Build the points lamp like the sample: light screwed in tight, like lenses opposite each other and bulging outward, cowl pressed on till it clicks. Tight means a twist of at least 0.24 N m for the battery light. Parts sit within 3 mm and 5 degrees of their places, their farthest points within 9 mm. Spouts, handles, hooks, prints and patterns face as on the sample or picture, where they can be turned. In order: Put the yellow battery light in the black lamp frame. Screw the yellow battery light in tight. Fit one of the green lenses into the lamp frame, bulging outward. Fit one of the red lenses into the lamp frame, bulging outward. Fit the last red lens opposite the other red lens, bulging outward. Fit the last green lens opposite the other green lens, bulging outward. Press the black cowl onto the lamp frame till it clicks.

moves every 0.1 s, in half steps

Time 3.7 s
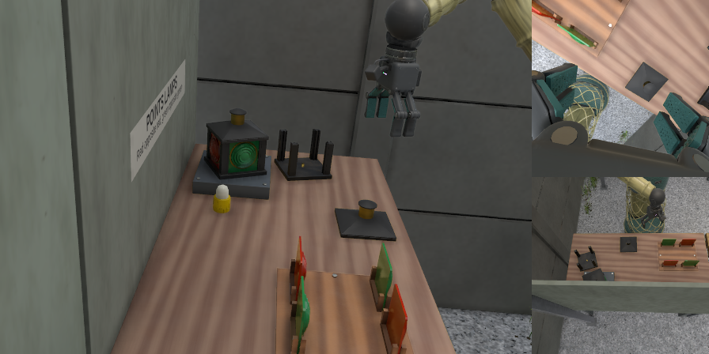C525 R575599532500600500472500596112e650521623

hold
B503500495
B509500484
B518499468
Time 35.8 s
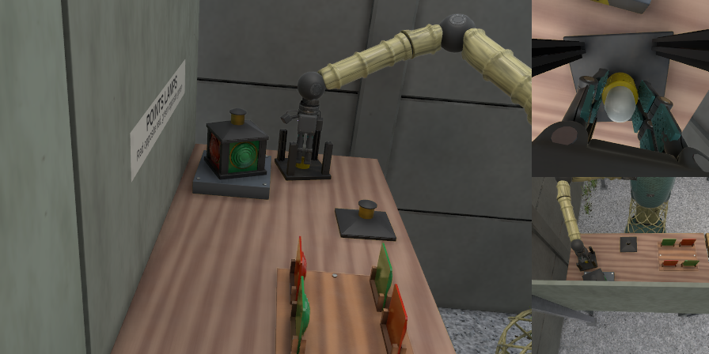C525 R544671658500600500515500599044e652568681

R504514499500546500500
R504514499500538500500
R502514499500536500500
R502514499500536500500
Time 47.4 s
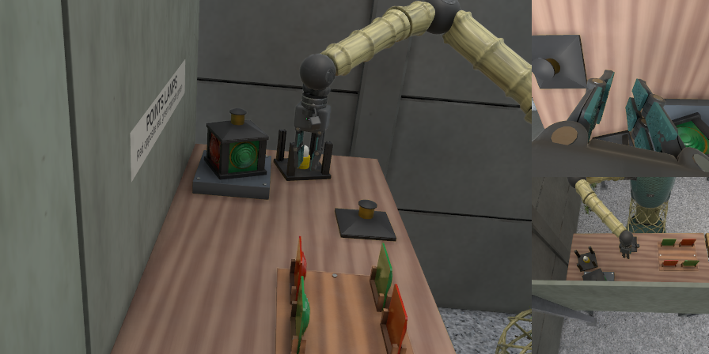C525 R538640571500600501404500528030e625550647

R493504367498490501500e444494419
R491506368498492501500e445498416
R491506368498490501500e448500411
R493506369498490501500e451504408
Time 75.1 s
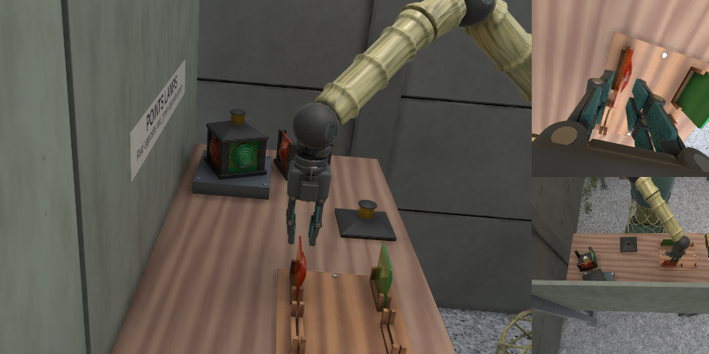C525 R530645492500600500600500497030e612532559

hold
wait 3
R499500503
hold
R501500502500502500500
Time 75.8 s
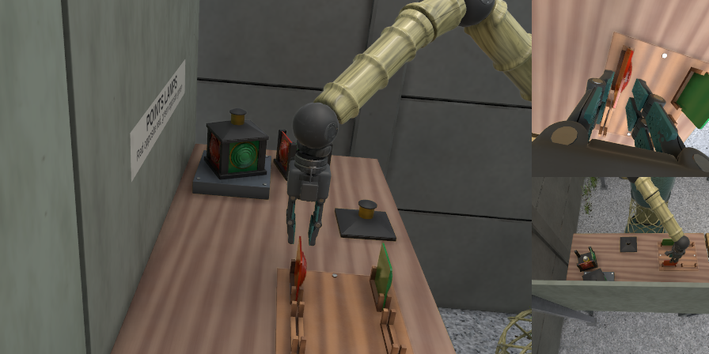C525 R530645492500600500600500497030e612532559

R500500500
hold
R500502500
R503514503500498500500
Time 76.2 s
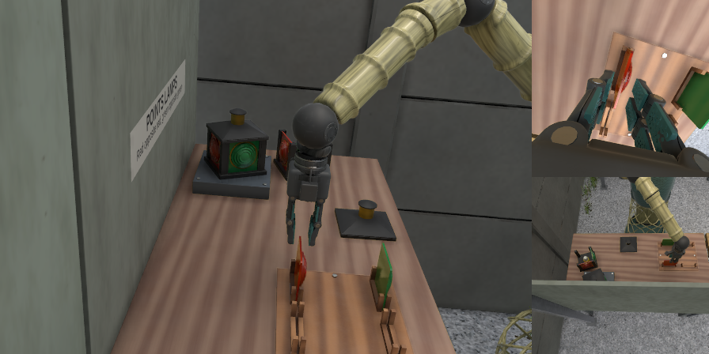C525 R530646492500600500600500496030e612532559

R504526505
R504532505500498500500
R503530501
R502522499
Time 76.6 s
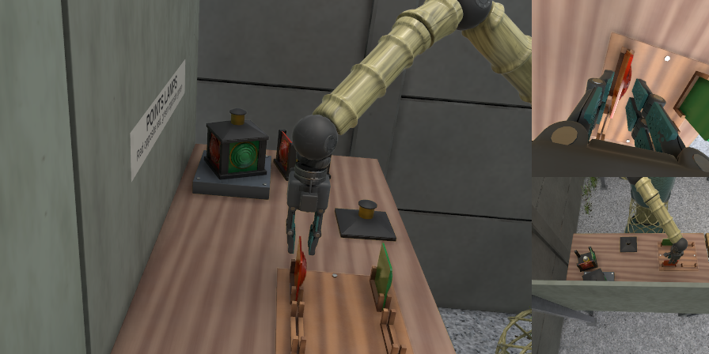C525 R531652493500600500600500498030e611534559

R500514500501500502470
R500508500
R500502500500498500500e497504508
hold
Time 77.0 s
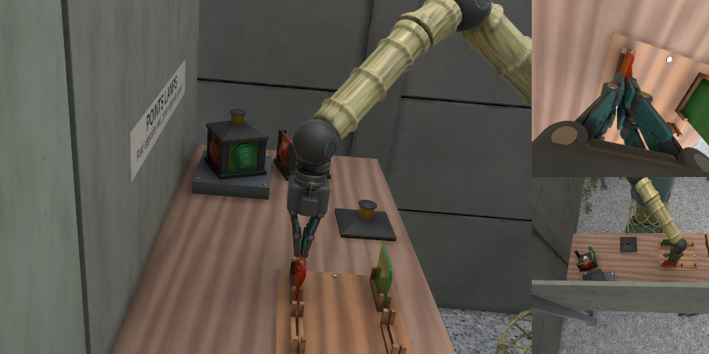C525 R531654493500600500600500498003e610535558

R500498500500500500500
hold
hold
hold
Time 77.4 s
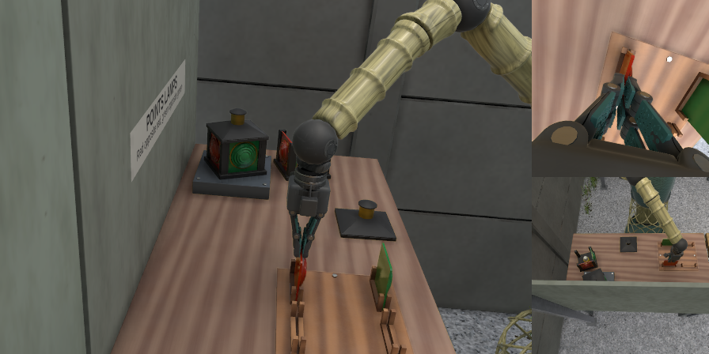C525 R531654493500600500600500498003e610535559

R501482502
R500462500
R502434499
R501416504e524466516
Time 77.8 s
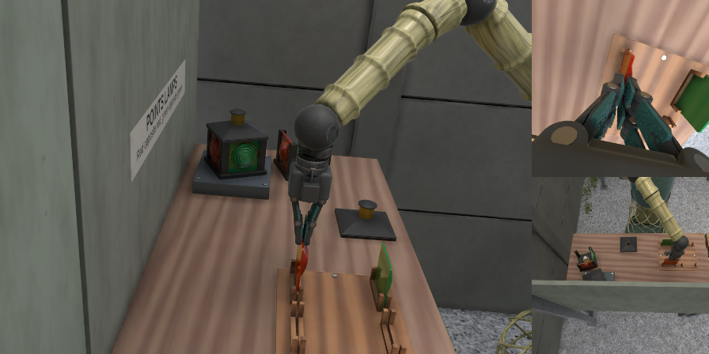C525 R531644493500600500600500498003e612531559

R504408520e528462532
R506414543e529460547
R511434577499498498500
R517454607499496498500
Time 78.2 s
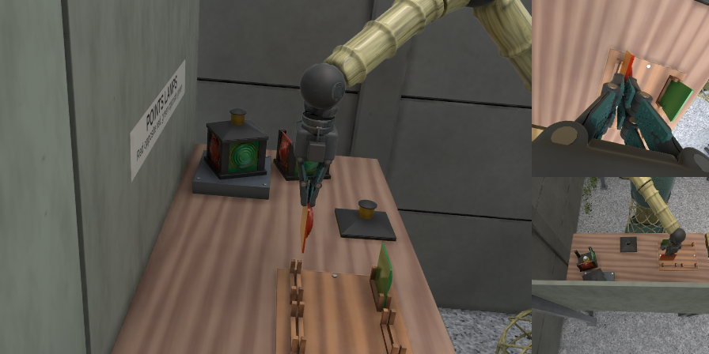C525 R533628505500600500600500499003e619522569

R520472621500494500500e534468596
R520480626500492500500e533474599
R520486626e533480594
R519486624502494499500e537484593
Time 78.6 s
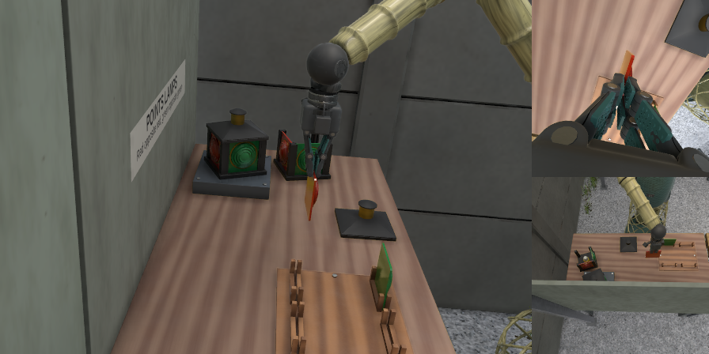C525 R537624532499600500600501503003e627516590

R520486627502492499500e539488592
R520486627502494499500e540490590
R520486626500494500500e542494589
R520486626500494500500e543498588
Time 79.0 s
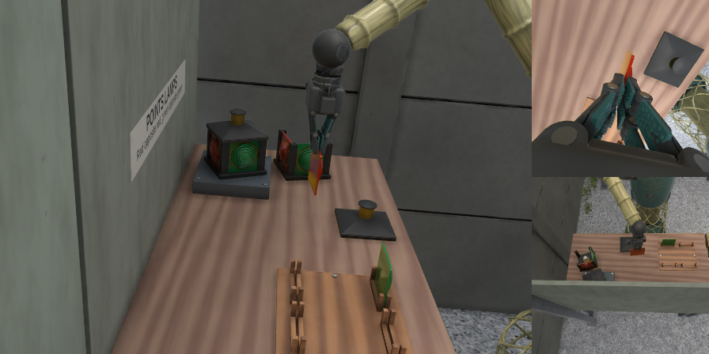C525 R542621560499600499600501509003e636514611

R520486626502494499500e545502586
R520486626501494497500e544506584
R520486626502492499500e547508580
R518486626502492499500e551510579
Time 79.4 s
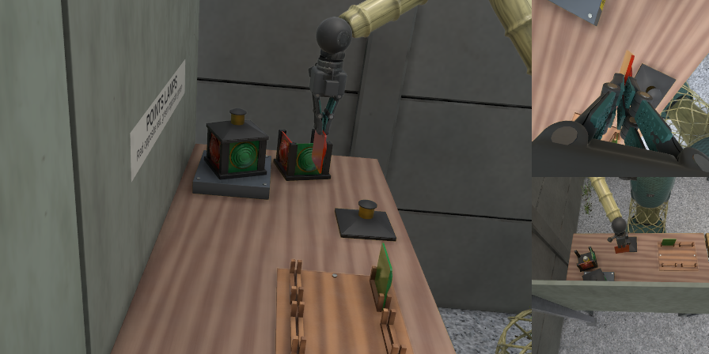C525 R546619587500600500599500514003e647515629

R519486624500494500500e549514575
R520484626500494500500e551516574
R520484626502494499500e551520570
R520484626502494499500e547522565
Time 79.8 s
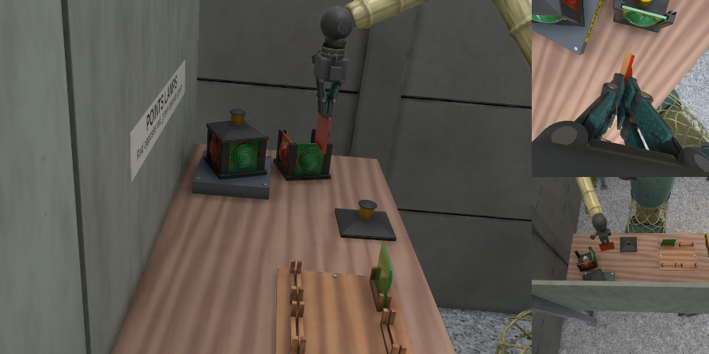C525 R550616610500600499598500518003e658519646

R520486626502494499500e548524563
R520486626502494499500e547526559
R520486626502494499500e545528555
R519486624502494499500e542528552
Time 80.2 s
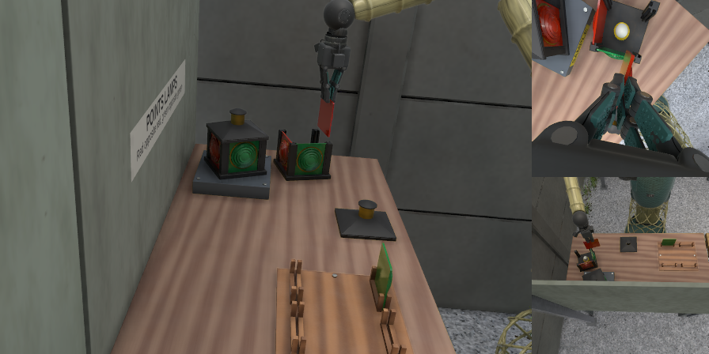C525 R555613641500600499597500524003e668525660

R518496616502494499500
R514508602
R510524575e516526530
R507534551503498501500
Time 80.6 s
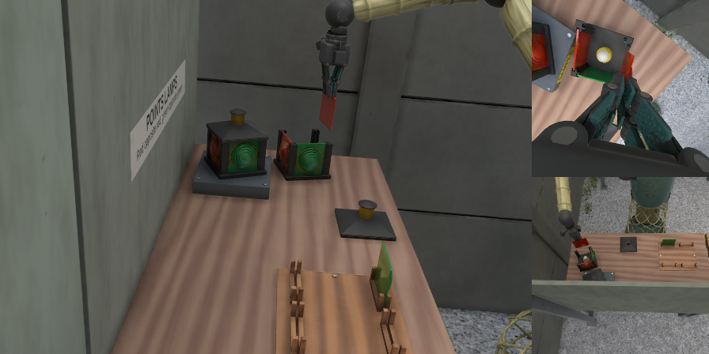C525 R558617661500600499597500526003e674531668

R502534527
R502526510500500500500
R500512500
R501502497
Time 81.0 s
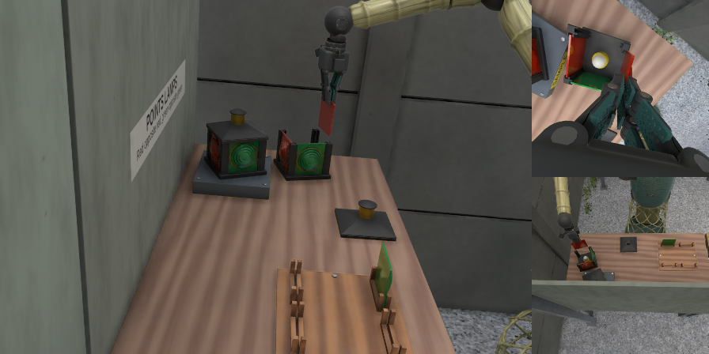C525 R558622663500600499596500526003e674533670

hold
hold
R499498498
hold
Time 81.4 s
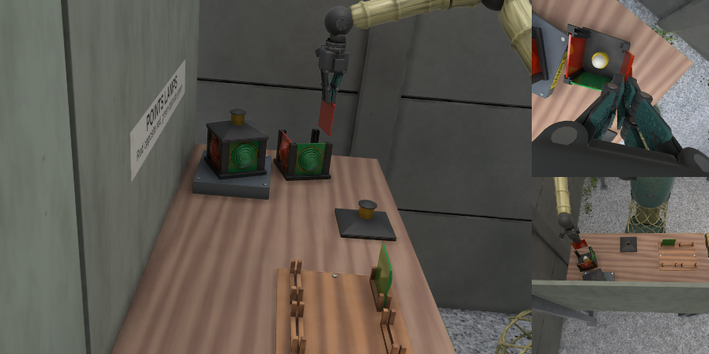C525 R559622663500600499596500526003e674533670

hold
R499496496
hold
hold
hold
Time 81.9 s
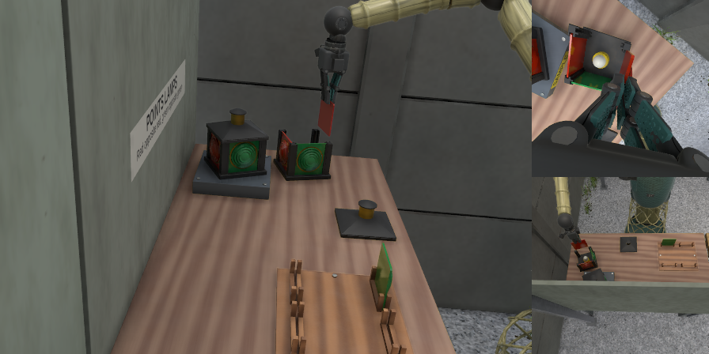C525 R558622663500600500596500526003e674533670

R501504497
R500512496502500499500
R500514494
R500514494
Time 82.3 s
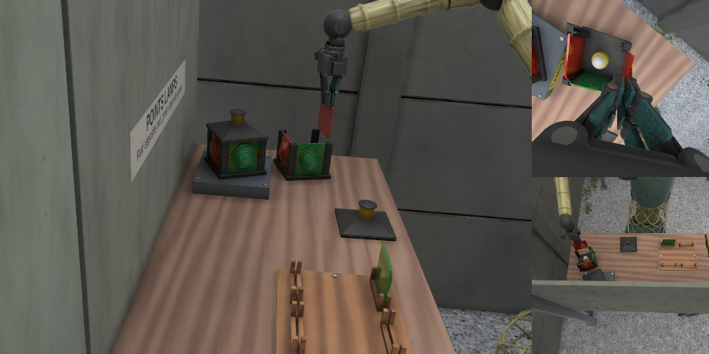C525 R558625662501600500596499526003e673533670

R500516496e495508504
R501520497e496510506
R499530498e493510505
R499540498e490512506
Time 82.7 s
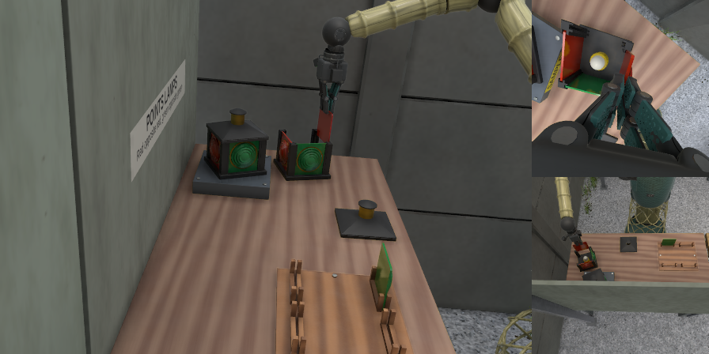C525 R558631662500600500596499526003e672535671

R502552499e486516508
R502564499e484520508
R501566497e481522507
R499564498e481520505
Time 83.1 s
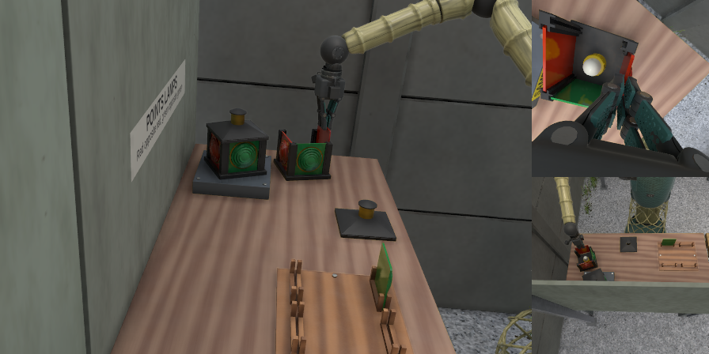C525 R558643662500600500596500526003e668539672

R499550498e482516503
R501536497e488512503
R502520499e493508503
R502512499e496506501
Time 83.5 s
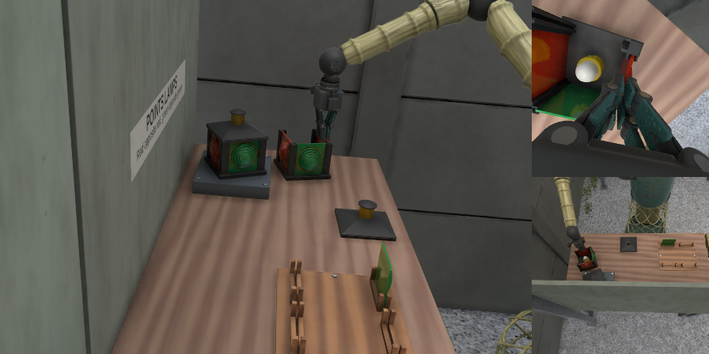C525 R558652662501600500596499526003e665542673

Re498502501
hold
hold
hold
R499498498
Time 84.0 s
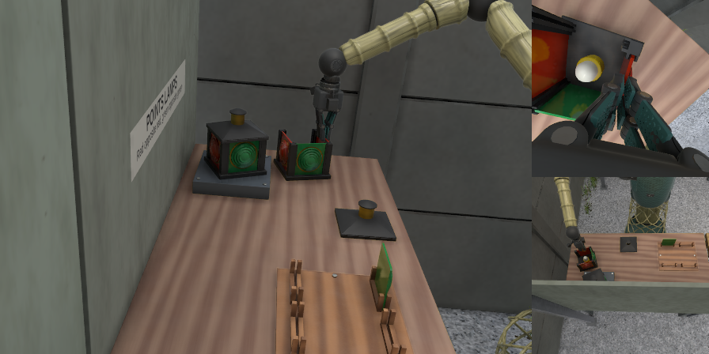C525 R558653662500600500596500526003e665542673

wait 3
R501498497500500500500
hold
R500498500
hold
R499500498500500500520
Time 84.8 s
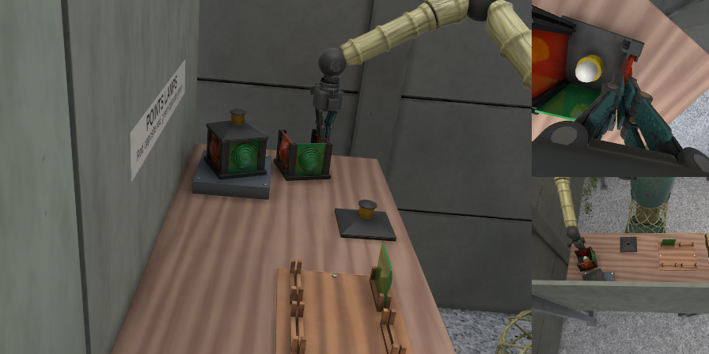C525 R558653662501600500596499526003e665542673

R501502497
R502502499502500499500
hold
R499494498
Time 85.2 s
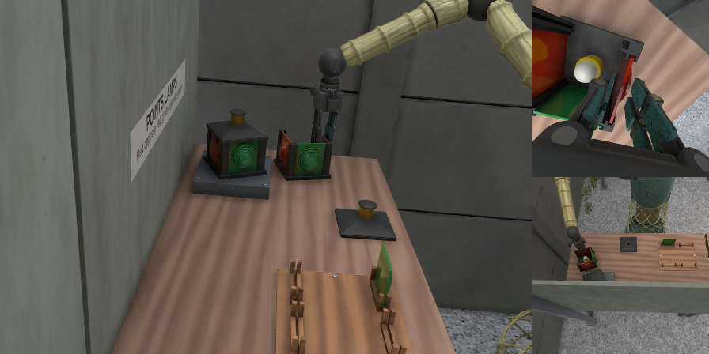C525 R558653662501600501596499526026e665542673

R499478498
R500458496
R503440481e519478493
R506432461500502500504e519472488
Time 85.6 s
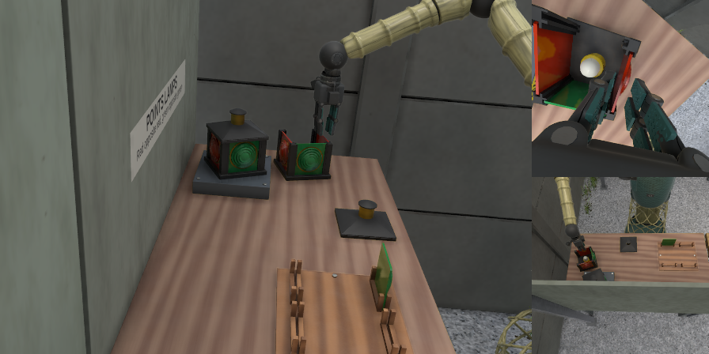C525 R558645661501600501596499526026e667539672

R508448428500504500500e509462475
R511468397500504500500e496458463
R512488379500506500500e485460456
R513500375500506500500e477462453
